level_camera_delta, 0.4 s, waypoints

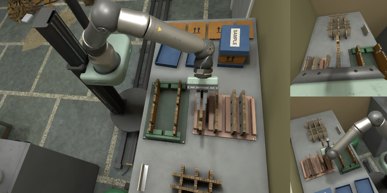R 65 759 316, -11 64 -76, -99 3 16, 9. Camera 1797, -19 88 44, 98 21 0

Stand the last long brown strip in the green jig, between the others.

R349513526501500503498
